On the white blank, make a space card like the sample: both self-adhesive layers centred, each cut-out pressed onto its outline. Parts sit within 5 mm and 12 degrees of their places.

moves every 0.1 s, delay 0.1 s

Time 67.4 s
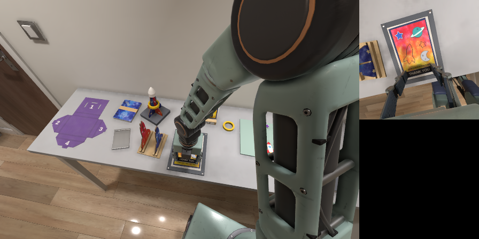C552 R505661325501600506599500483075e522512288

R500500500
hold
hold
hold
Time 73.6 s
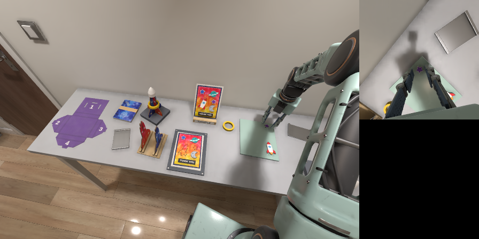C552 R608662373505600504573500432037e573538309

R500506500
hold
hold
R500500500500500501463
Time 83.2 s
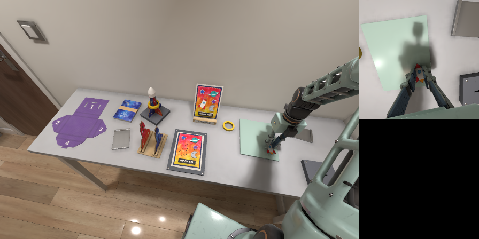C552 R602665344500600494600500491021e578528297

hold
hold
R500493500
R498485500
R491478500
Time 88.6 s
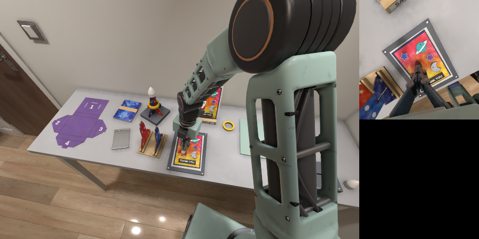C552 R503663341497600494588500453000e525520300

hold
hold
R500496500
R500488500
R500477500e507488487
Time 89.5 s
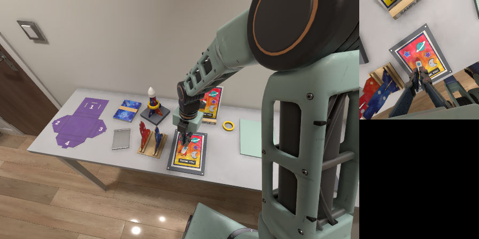C552 R503650341497600495588501453011e528513292

R505460487499500499540
R507470482499500499540
R507482480500500500540
R506497481499500500540
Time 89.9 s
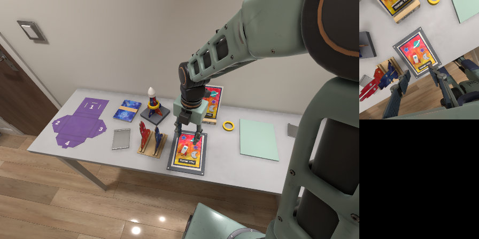C552 R505633335497600495588500453066e531505278

R505507485499500500540
R502507493499500500535
R501503498
hold
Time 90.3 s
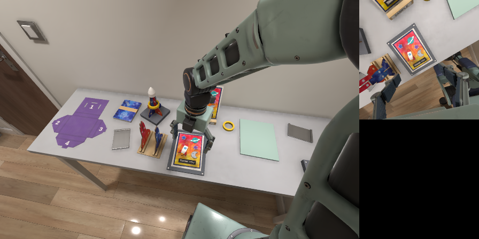C552 R507633329497600495588500453123e532503273

hold
hold
hold
hold
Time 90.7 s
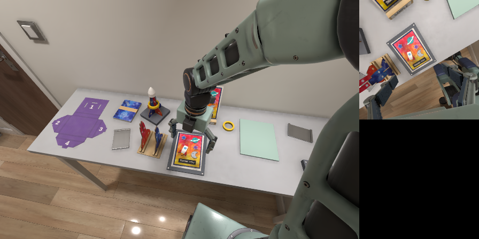C552 R507634329497600494588500453130e532503274

hold
hold
hold
hold
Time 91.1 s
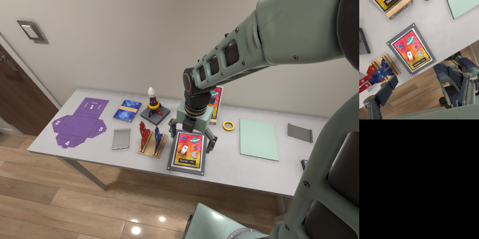C552 R507634329497600494588500453130e532503274

hold
hold
hold
hold
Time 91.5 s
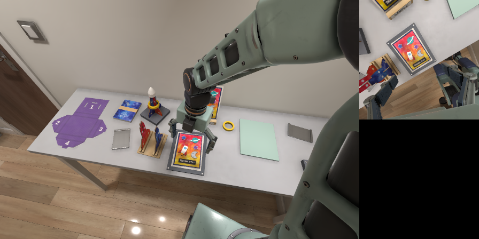C552 R507634329497600494588500453130e532503274

done
